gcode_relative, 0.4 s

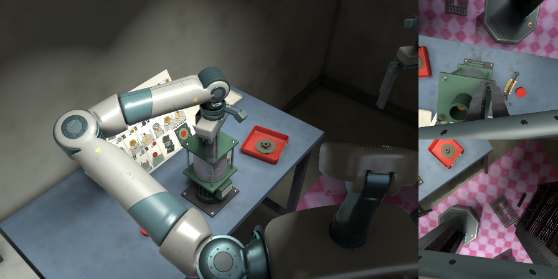R 455 -345 419, 1 0 -100, 0 -100 0, 128. L 461 198 267, 0 0 -100, -86 51 0, 12. Base. Camera -313 318 1088, 71 -10 -69, -14 -99 0

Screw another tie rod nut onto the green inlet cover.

T2 G91 G1 X-0.8 Y0.4 Z-0.3 A0.2 B-0.1 C-51.1 S0.1
